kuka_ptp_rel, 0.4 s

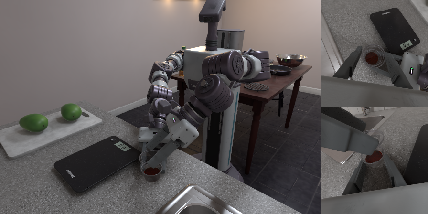R joints 94 -21 -111 32 -17 -5 -65, 770 284 12, 72 58 -38, 63 -78 0, 48. L joints 111 30 -111 37 -53 39 -104, 780 291 76, 55 -44 -71, -63 -78 0, 65. Torso joints 552. Camera 1081 638 419, -64 -65 -41, -70 71 -3

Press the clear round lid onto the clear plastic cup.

R: PTP_REL {A1 0.03, A2 0.13, A3 0.02, A4 0.24, A5 0.00, A6 -0.11, A7 0.01}
R: GRIP(45.9)
L: GRIP(57.5)
